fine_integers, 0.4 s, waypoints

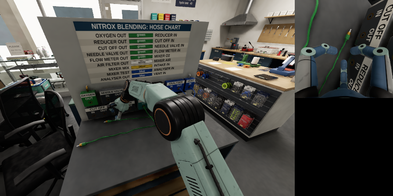R 658 218 94, 28 44 -85, 96 -11 26, 36, tips 0 -26 133, 23 13 132, -23 13 133. Base. Head -17 32. Camera 69 183 562, 81 -25 -53, -30 -95 0
65825,21782,9379,-21084,-20071,-7925,3636,0,-2626,13259,2259,1290,13236,-2284,1296,13290,0,0,0,-3026,5529

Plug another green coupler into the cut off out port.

69399,26736,917,-20908,-20219,-8090,3718,0,-2636,13284,2261,1320,13253,-2287,1295,13259,-8,-1,1,-3019,5531
